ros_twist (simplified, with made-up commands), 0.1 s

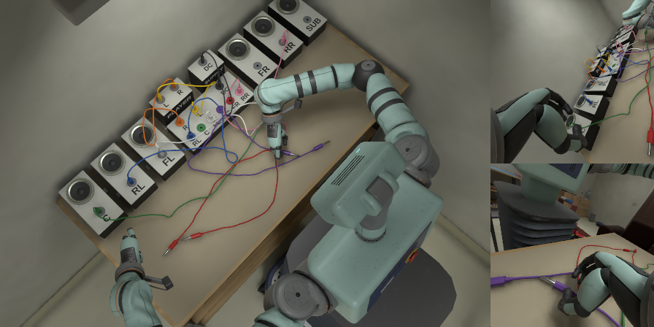R 417 -130 26, -37 -18 -91, -45 89 0, 12, tips 14 22 91, 14 56 91, 5 37 62. L 474 389 232, 23 -12 -96, -85 46 -26, 12, tips 14 -22 90, 14 -57 91, 6 -36 62. Base. Camera 132 350 1421, 23 -24 -94, -73 -68 0

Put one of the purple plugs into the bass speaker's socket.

right_twist: {linear: {x: -0.013, y: -0.002, z: -0.070}, angular: {x: 0.00, y: 0.00, z: 0.00}}
right_gripper: {position: 0.012}
right_thumb: {thumb_x: 0.000, thumb_y: 0.000, thumb_z: 0.000}
right_index: {index_x: 0.000, index_y: 0.000, index_z: 0.000}
right_middle: {middle_x: 0.000, middle_y: 0.000, middle_z: 0.000}
left_twist: {linear: {x: 0.000, y: 0.000, z: 0.000}, angular: {x: 0.00, y: 0.00, z: 0.00}}
left_gripper: {position: 0.012}
left_thumb: {thumb_x: 0.000, thumb_y: 0.000, thumb_z: 0.000}
left_index: {index_x: 0.000, index_y: 0.000, index_z: 0.000}
left_middle: {middle_x: 0.000, middle_y: 0.000, middle_z: 0.000}
cmd_vel: {linear: {x: 0.000, y: 0.000}, angular: {z: 0.00}}
